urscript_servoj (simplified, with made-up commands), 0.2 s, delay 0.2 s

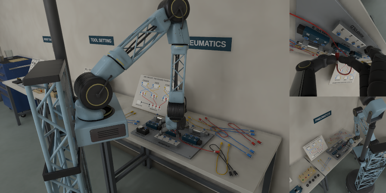R joints -13 50 -10 139 -59 -51 -97, 509 184 124, 24 60 -76, -94 34 -3, 4, tips 0 -16 159, 30 95 176, 0 12 161, -30 94 176. Torso joints 662. Camera 58 -880 795, 23 90 -37, 96 -27 -6
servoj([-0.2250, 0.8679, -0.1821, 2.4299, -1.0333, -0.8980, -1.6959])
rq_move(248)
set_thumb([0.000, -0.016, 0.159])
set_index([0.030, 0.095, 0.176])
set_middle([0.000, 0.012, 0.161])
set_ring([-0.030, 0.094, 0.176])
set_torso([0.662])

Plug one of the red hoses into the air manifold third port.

servoj([-0.2142, 0.9496, -0.1710, 2.3863, -1.0323, -0.9134, -1.7022])
rq_move(255)
set_thumb([0.000, -0.002, 0.149])
set_index([0.030, 0.094, 0.177])
set_middle([0.000, -0.012, 0.146])
set_ring([-0.030, 0.094, 0.177])
